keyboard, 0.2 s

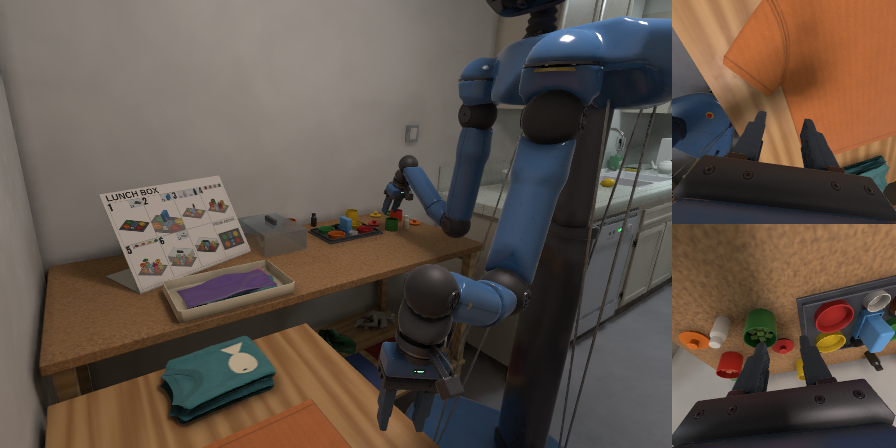R 237 411 1583, -23 91 36, -85 -1 -52, 42. L 113 467 490, -12 99 -1, -99 -12 -10, 47. Base. Camera 516, 1 29 96, 100 -2 0

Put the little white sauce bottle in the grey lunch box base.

R> d35 f1 w13 e1
